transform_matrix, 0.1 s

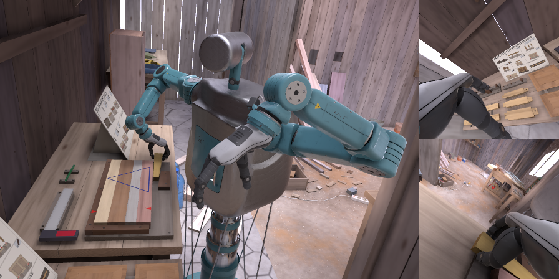R 114 -424 50, -7 -12 -99, -88 47 0, 33, tips 15 22 124, 22 70 126, 4 70 126. L 387 435 445, 0 0 -100, -100 0 0, 96, tips 15 12 123, 21 -106 124, 4 -106 125. Base. Camera 726 848 788, -53 -74 -41, -83 54 9
right matrix: -0.466 -0.882 -0.067 0.114 -0.874 0.470 -0.123 -0.424 0.140 0.001 -0.990 0.050; gripper: 0.033; thumb: 0.015 0.022 0.124; index: 0.022 0.070 0.126; middle: 0.004 0.070 0.126
left matrix: 0.000 -1.000 -0.002 0.387 -1.000 0.000 -0.002 0.435 0.002 0.002 -1.000 0.445; gripper: 0.096; thumb: 0.015 0.012 0.123; index: 0.021 -0.106 0.124; middle: 0.004 -0.106 0.125
base: 0.000 0.000 0.000

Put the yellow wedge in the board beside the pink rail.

right matrix: -0.472 -0.879 -0.062 0.117 -0.871 0.476 -0.119 -0.419 0.134 -0.003 -0.991 0.039; gripper: 0.018; thumb: 0.018 0.051 0.115; index: 0.021 0.050 0.120; middle: 0.004 0.060 0.122
